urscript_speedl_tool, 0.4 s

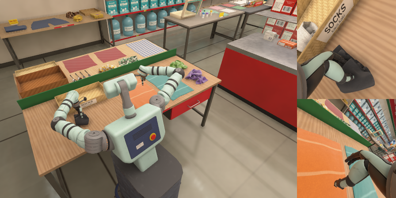R -46 912 1335, 0 100 0, 9 0 100, 59, tips 13 3 104, 18 75 106, 3 75 106. L -530 1028 1004, 35 75 -56, 40 -66 -64, 20, tips 12 -24 104, 17 -56 105, 3 -57 105. Base. Camera 1814, 0 64 77, 100 0 0

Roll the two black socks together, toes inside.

speedl(in_tool([0.000, 0.000, 0.000, 0.00, 0.00, 0.00]), a=5) # right
rq_move(66) # right
set_thumb([0.000, 0.000, 0.000]) # right
set_index([0.000, 0.000, 0.000]) # right
set_middle([0.000, 0.000, 0.000]) # right
speedl(in_tool([-0.002, -0.004, -0.003, 0.08, 0.00, 0.00]), a=5) # left
rq_move(178) # left
set_thumb([0.001, -0.001, -0.002]) # left
set_index([0.000, 0.005, 0.000]) # left
set_middle([0.000, 0.003, 0.000]) # left
set_base([0.000, 0.000, 0.000])
